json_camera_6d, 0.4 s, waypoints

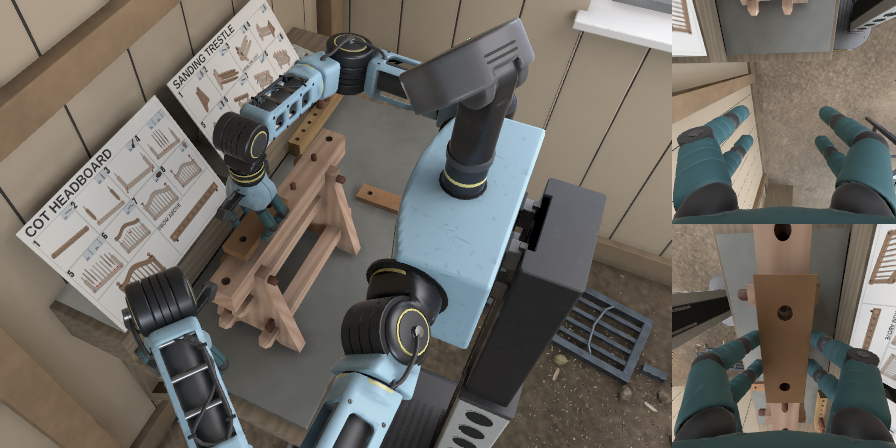R -149 -2 1079, 0 61 79, -89 -36 28, 43, tips 19 -28 130, 19 31 131, -19 30 131, -19 -29 130. L -222 213 852, -8 56 82, 89 42 -19, 72, tips 19 44 131, 19 -44 131, -19 -44 131, -19 44 131. Base. Camera 1201, 0 -60 -80
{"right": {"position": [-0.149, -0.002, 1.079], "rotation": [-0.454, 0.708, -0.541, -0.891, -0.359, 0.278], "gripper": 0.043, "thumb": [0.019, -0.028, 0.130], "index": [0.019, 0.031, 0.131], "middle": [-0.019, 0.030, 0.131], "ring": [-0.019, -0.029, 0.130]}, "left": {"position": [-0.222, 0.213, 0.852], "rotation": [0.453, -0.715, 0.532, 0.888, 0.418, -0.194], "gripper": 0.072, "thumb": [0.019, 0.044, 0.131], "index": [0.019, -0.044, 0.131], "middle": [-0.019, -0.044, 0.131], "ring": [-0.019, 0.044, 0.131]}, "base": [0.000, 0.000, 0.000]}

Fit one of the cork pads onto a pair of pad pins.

{"right": {"position": [-0.146, 0.004, 1.087], "rotation": [-0.436, 0.719, -0.542, -0.900, -0.352, 0.257], "gripper": 0.028, "thumb": [0.019, 0.002, 0.118], "index": [0.019, -0.017, 0.106], "middle": [-0.019, -0.017, 0.106], "ring": [-0.019, 0.016, 0.106]}, "left": {"position": [-0.221, 0.213, 0.852], "rotation": [0.453, -0.715, 0.533, 0.888, 0.418, -0.193], "gripper": 0.073, "thumb": [0.019, 0.044, 0.131], "index": [0.019, -0.045, 0.131], "middle": [-0.019, -0.044, 0.131], "ring": [-0.019, 0.045, 0.130]}, "base": [0.000, 0.000, 0.000]}
